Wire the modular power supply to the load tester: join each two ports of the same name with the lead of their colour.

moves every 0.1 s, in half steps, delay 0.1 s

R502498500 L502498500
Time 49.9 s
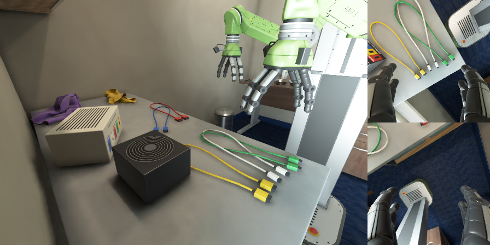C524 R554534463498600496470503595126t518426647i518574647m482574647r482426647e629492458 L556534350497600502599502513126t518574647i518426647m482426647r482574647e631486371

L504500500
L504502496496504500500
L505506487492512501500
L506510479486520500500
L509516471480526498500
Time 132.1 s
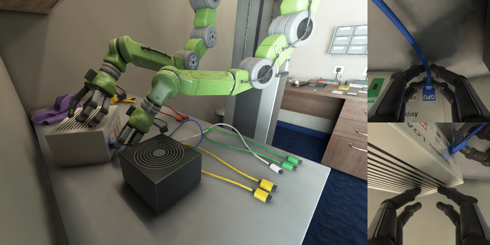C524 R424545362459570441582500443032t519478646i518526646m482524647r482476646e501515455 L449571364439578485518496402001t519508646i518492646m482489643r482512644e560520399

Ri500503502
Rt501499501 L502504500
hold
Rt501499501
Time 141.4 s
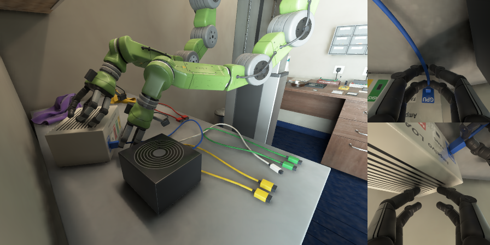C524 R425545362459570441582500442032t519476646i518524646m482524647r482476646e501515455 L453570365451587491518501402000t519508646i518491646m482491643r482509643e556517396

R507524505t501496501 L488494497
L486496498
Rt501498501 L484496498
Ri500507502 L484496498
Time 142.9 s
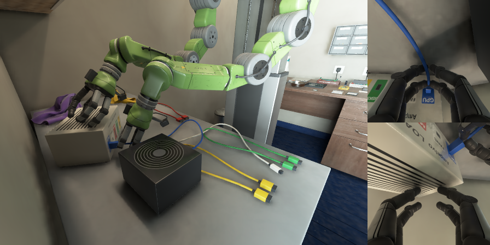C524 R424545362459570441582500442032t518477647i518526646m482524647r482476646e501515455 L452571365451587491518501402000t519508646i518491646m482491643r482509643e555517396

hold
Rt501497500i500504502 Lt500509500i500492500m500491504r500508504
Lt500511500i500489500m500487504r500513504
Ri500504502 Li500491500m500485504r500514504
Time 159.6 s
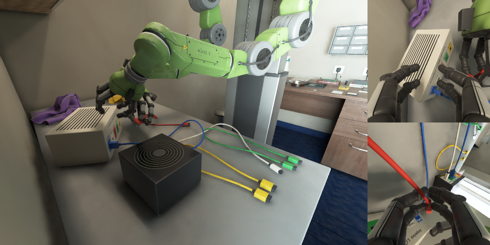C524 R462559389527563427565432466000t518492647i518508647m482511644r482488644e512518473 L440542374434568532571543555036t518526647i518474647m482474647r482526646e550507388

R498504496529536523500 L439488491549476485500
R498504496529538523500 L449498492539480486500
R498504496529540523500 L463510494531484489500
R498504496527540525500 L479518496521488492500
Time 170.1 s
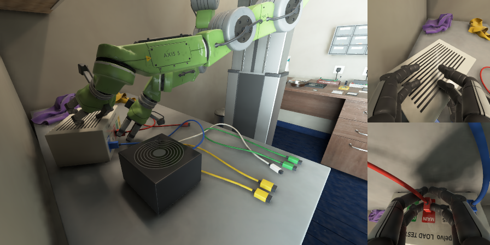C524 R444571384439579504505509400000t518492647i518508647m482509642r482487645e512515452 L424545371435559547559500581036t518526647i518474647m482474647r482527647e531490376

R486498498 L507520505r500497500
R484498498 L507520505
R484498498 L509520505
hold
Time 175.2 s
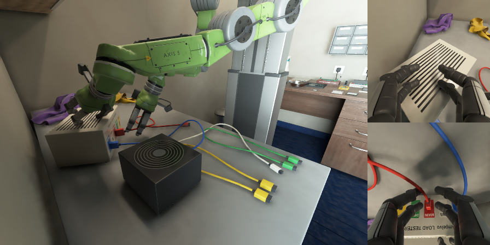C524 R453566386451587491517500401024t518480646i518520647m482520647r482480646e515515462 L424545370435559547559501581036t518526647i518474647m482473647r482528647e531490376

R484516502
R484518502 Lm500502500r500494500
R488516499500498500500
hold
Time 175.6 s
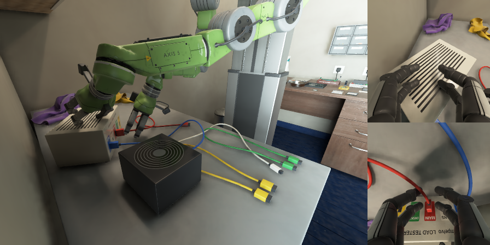C524 R451568386451587491517500401023t518480646i518520647m482520647r482480646e514516461 L424545371435559547559500581036t518526647i518474647m482473647r482527647e531490376

hold
Lm500503500r500493500
hold
R498502500
Lm500504499
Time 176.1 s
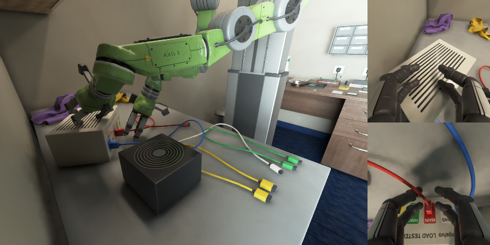C524 R450569386451587491518500402023t518480646i518520647m482520647r482480646e514516461 L424545371435559547559500581036t518526647i518474647m482472647r482527647e531490376

hold
Lr500493500
Rt500512501i500490501m500487499r500512499
Rm500482493r500518493 Lm500503500r500493500
Rt500509500i500490500m500482493r500518493
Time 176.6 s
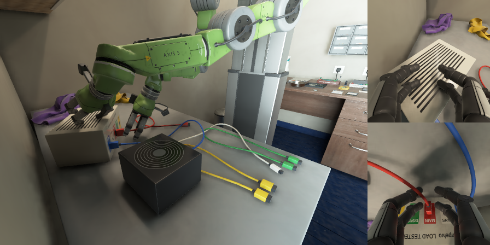C524 R450570386451587491518500402019t518483647i518518647m482518647r482482646e514516461 L424545371435559548559500581036t518526647i518474647m482474646r482526647e530490376

Rm500483491r500517491
Rm500483491r500516491
Rr500516491
Lr500493499
Lm500502500
hold
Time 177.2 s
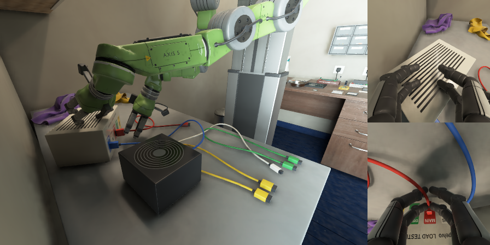C524 R450570386451587491518500402001t518492647i518508647m482509644r482492643e514516461 L424545371435559547559500581036t518526647i518474647m482475646r482526647e530490376

hold
Lm500501500
hold
R500502500
R500504500
R500506498
hold
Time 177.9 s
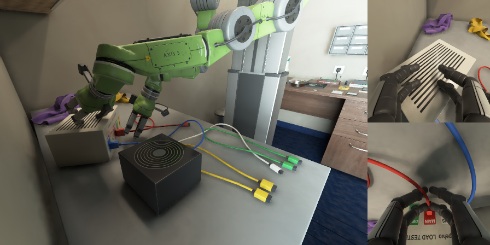C524 R450570386451587491518500402001t518492647i518508647m482509644r482492643e514516461 L424545371435559547559500581036t518526647i518474647m482475646r482526647e530490376

R498502498
R496500498 L505520506m500501500
R492498499 L507520505m500501500
R488496499 L507520505m500501500
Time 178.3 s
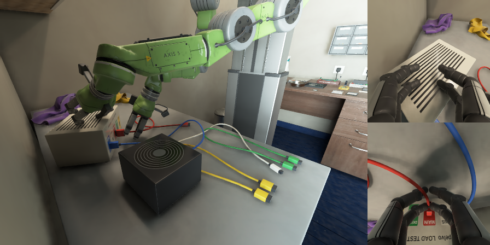C524 R450570386451587491518500402001t518492647i518508647m482509644r482492643e514516461 L424545371435559547559500581036t518526647i518474647m482474646r482525646e531490377

R486496498 L507520505m500501500
R484496498 L509520505r500495500
R482498498 Lr500496500
R482500498 Lm500503500r500498500
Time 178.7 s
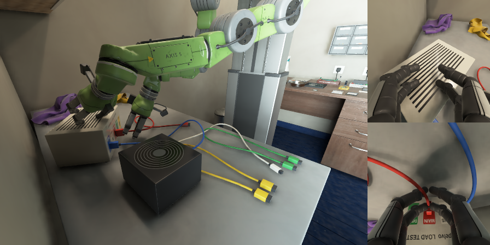C524 R449570386451587491518500402001t518492647i518508647m482508643r482491643e513516460 L425545371434559547559501581036t518526647i518474647m482472647r482522646e531491377

R486500498 Lr500499500
Lm500504500r500500499
Lr500501500
Lr500501500
Lr500501500
Lr500502500
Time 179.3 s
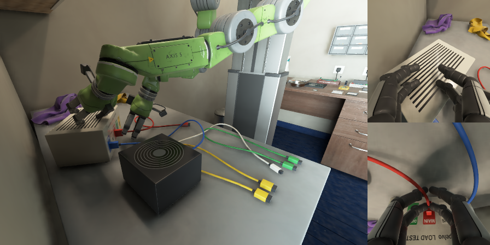C524 R448570386451587491518500402001t518492647i518508647m482508643r482491643e513516460 L425545371434559547559501581036t518526647i518474647m482473647r482523646e532492377

L504520502m500504499
R492500499 L502520502r500503501
R496500500 L500520502
R498502500 Lr500502501
R500502500 L500520504
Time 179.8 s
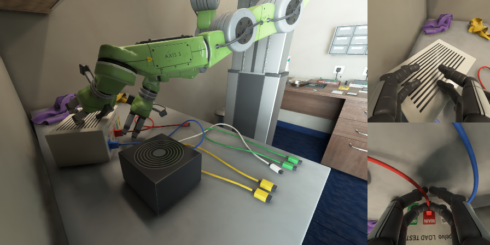C524 R448570386451587491518500402001t518492647i518508647m482508643r482491643e513516460 L424545371434559547559501581036t518526647i518474647m482475646r482526646e531491377

Lm500501500r500501502
Lm500500501
Lm500499501
Lm500498501
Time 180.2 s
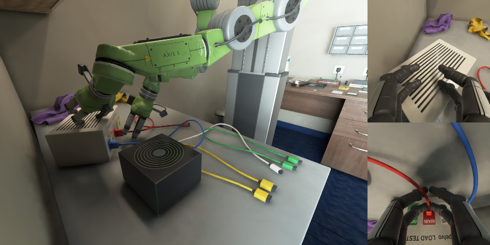C524 R449570385451586491518500402001t518492647i518508647m482508643r482491643e513516460 L424545370435559547559500581036t518526647i518474647m482477646r482527646e530490376

Rt500493500i500507500m500507504r500493505
Rt500487500i500511500m500514504r500487505 Lm500497501r500500502
Rt500489500m500515504r500485505
Rt500495500m500509502r500492502 Lm500496501
R500502502m500501500r500499500
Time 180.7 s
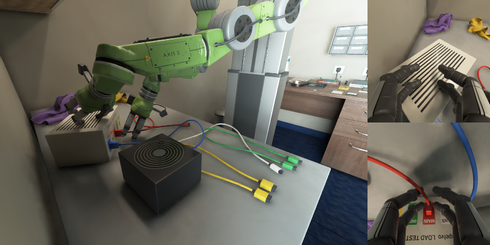C524 R448570385451586491518500402020t518481647i518517647m482519647r482481648e513516460 L424545370435559547559500581036t518526647i518474647m482477646r482526646e530490376

Rt500501500m500498499r500502499 Lm500495501
R502496502 Lm500495500
R508482501r500502499
R515462504498498498500m500499500 Lm500495500
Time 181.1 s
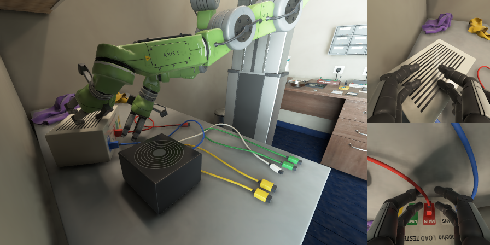C524 R449570386451587491518500402023t518481647i518519647m482520647r482480647e514516460 L424545371435559548559500581036t518526647i518474647m482476646r482526647e530490376

R519438508498494498500 Lm500496501
R514420515496492496500 Lr500500501
R496404521493488495500
R475400527491482495500e496486517 L503514508
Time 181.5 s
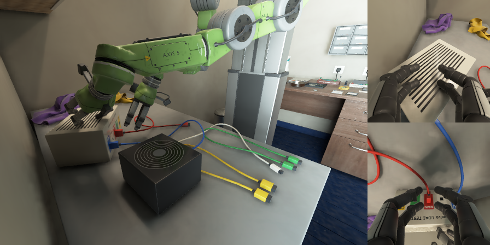C524 R453558387452587487522497402022t518481647i518519647m482519647r482481647e515514464 L424545371435559548559500581036t518526647i518474647m482473646r482526647e530490376

R458404535489476493500e489490513 L503496508
R441420545485470492500 L509478513497496494500m500498501
R426450558479458490500 L525460529497490488500m500500501e540534536
R417474567473450491500 L549460547496482482500m500503500r500500499
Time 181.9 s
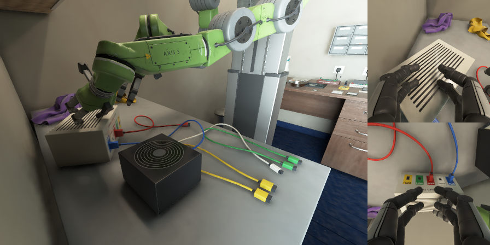C524 R444539393460587472538487408022t518481647i518519647m482519647r482481647e514511468 L424543371436561546558499581036t518526647i518474647m482471647r482526647e532491378

R411488572469448495500 L571478565496476478500m500503499
R413502570468450498500 L583498575495472476500
R420520561468454500500 L583510577495470474500
R431530550472462501500 L581512576495470474500
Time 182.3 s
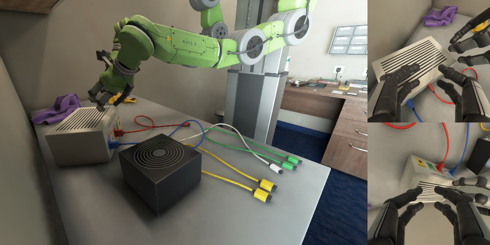C524 R426536407481580443567467433022t518481647i518519647m482519647r482481647e505511472 L438539384439572533543495590036t518526647i518474647m482473647r482526647e547501391

R448538538478472502500 L583512575495468476500
R465536526484482504500 L582510573496468478500
R480528518490488503500 L578508570494470481500
R491516511494492503500 L569508561494474483500
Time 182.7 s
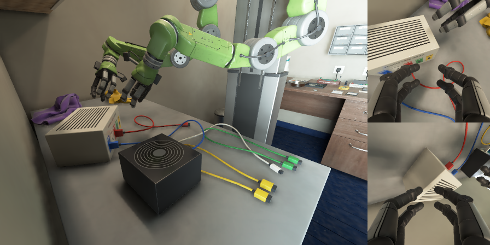C524 R414543415496568427580458456022t518481647i518519647m482519647r482481647e492511475 L454542399446582517519493598036t518526647i518474647m482474646r482526647e563506404

R498506504 L558508550494478485500
R500502500 L545508539497482488500
L531504527497488492500
L520502516498492496500
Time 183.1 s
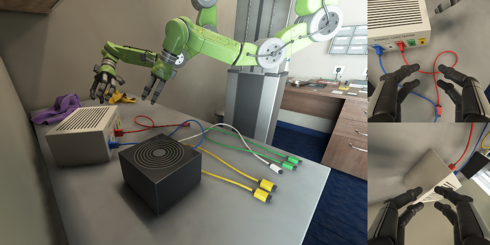C524 R413545417498566425582458461022t518481647i518519647m482519647r482481647e490511475 L467543410452588505502496600036t518526647i518474647m482474646r482526647e572506409

hold
L504500504
hold
hold
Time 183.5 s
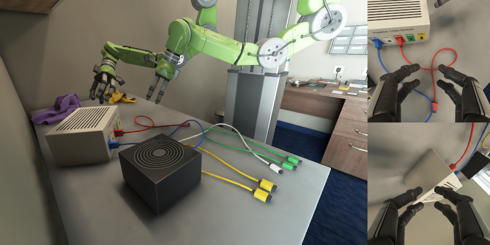C524 R412545417498566425581458460022t518481647i518519647m482519647r482481647e490511475 L469544412454589502498497600036t518526647i518474647m482474646r482526647e573506410

hold
hold
R506496501
hold
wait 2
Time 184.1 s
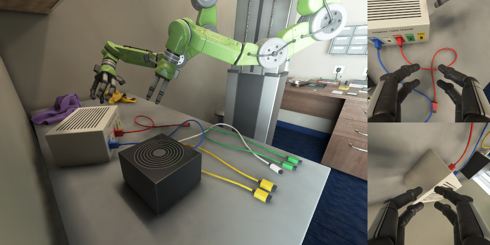C524 R413545417498566425581458460022t518481647i518519647m482519647r482481647e490511475 L469544412454589502498497600036t518526647i518474647m482474646r482526647e573506410

B498501500
L502498500 B490506500
B477515500
L510494501500500500500 B464523500
L518492502 B455528501
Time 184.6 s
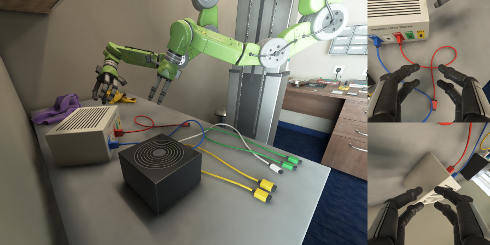C524 R416546417498566425581457460022t518481647i518519647m482519647r482481647e496511476 L472545413454589502498496600036t518526647i518474647m482474646r482526647e579506411

L516494502 B452530501
B454529501
B461524500
R488508497500500498500 B471517500
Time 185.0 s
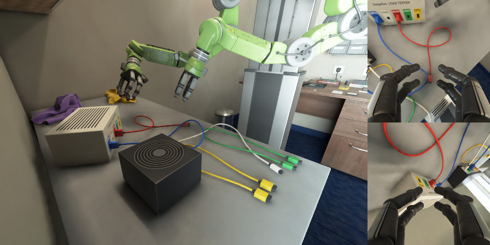C524 R442544423498566425582458461022t518481647i518519647m482519647r482481647e518511481 L499543418454589502498497600036t518526647i518474647m482474646r482526647e601505416

R490508497 B485509500
hold
hold
hold
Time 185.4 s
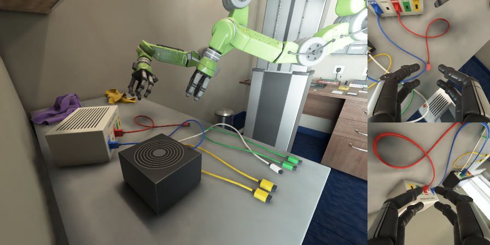C524 R451544424498566425582458461022t518481647i518519647m482519647r482481647e527511483 L507543420454589502498497600036t518526647i518474647m482474646r482526647e610505418

hold
hold
hold
hold
